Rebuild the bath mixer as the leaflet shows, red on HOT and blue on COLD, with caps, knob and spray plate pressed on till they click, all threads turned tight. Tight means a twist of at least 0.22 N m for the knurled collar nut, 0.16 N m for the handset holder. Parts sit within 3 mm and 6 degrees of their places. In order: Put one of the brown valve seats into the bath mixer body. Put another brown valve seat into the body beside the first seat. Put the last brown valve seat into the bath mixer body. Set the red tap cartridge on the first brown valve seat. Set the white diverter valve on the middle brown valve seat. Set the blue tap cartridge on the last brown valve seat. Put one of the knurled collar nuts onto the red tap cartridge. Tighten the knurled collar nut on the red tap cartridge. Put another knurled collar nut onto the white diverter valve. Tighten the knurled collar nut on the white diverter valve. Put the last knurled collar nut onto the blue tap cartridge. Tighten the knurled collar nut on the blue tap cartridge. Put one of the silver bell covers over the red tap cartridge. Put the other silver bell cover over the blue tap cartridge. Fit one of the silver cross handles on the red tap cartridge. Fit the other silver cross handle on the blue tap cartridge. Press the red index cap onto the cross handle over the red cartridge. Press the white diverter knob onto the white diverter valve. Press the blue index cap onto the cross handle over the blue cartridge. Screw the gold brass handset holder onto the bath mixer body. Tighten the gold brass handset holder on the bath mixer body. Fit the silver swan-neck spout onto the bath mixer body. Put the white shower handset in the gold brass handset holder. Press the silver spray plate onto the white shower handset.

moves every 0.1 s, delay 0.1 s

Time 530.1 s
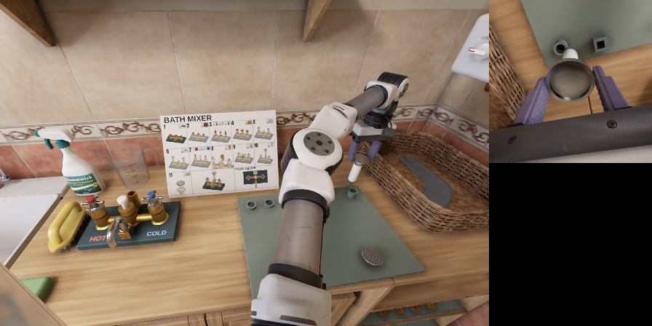C537 R589599390500600500401500489055e519552330 E528537

R442491494
R441493494
R441493494
R440494494
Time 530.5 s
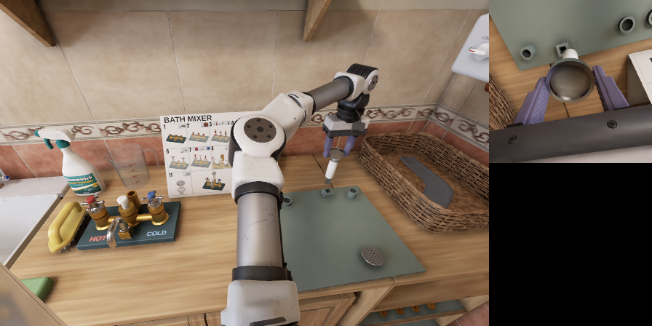C537 R566596388500600500401500489055e495548328 E528537

R441494494
R441494494
R442493494
R441493494
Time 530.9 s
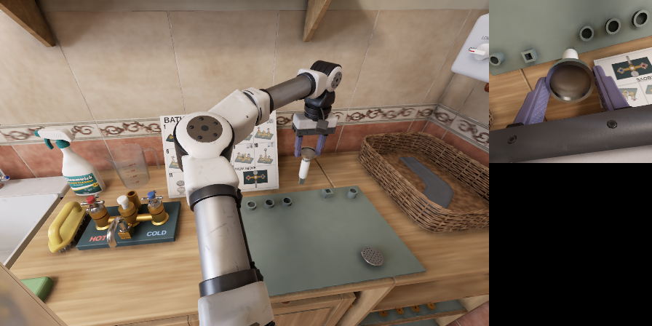C537 R539593385500600500401500489055e476545321 E528537

R442493494
R442494495
R442494494
R441494494
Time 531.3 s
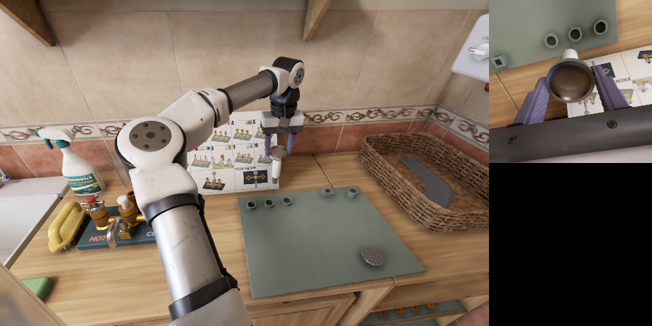C537 R519591383500600500401500489055e460544312 E528537

R441493494
R442493494e471503477
R442494494
R442494494
